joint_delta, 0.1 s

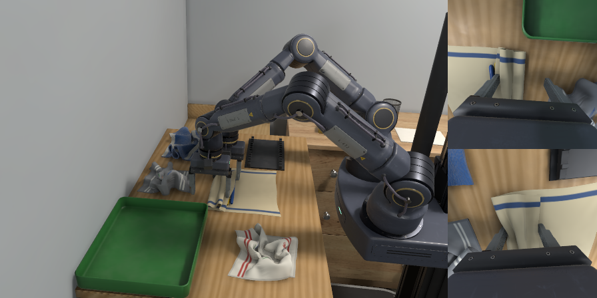R joints -11 54 12 79 -34 59 -50, 541 -49 16, 0 0 -100, -100 1 0, 67. L joints -13 56 5 70 -27 62 -61, 575 73 26, 0 0 -100, 100 -1 0, 95. Torso joints 485. Base. Camera 418 1105 706, 10 -88 -46, -99 -13 2

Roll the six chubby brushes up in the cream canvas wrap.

L500499500503500498501500 B500500500
